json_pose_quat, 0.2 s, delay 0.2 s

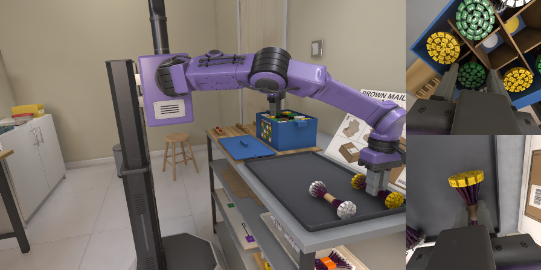R 579 -510 31, 0 0 -100, 100 -1 0, 17. L 603 105 138, 4 2 -100, -78 -62 -4, 53. Base. Camera -6 -997 407, 18 94 -29, 97 -21 -7
{"right": {"position": [0.579, -0.510, 0.031], "rotation": [0.002, -0.712, -0.703, 0.000], "gripper": 0.017}, "left": {"position": [0.603, 0.105, 0.138], "rotation": [0.017, -0.900, 0.435, -0.012], "gripper": 0.053}, "base": [0.000, 0.000, 0.000]}

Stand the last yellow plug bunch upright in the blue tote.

{"right": {"position": [0.577, -0.504, 0.076], "rotation": [0.006, -0.711, -0.703, -0.005], "gripper": 0.008}, "left": {"position": [0.600, 0.099, 0.170], "rotation": [0.006, -0.901, 0.433, -0.014]}}
